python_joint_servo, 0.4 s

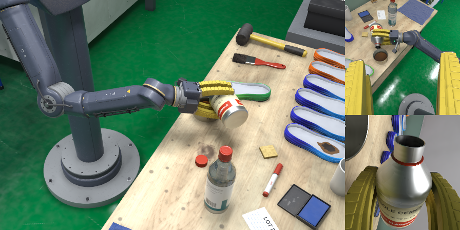R joints 35 10 -29 85 -137 43 -131, 768 16 136, 67 71 -21, 11 18 98, 77. L joints 87 47 -46 143 -129 99 35, 453 108 465, 56 -58 -59, -58 -78 21, 110. Camera 1198 -819 983, -43 56 -70, 77 63 2
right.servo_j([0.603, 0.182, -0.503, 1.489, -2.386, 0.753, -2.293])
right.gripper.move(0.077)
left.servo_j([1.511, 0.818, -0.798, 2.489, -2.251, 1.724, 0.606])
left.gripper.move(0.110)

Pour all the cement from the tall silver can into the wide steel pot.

right.servo_j([0.612, 0.198, -0.537, 1.481, -2.361, 0.720, -2.363])
right.gripper.move(0.067)
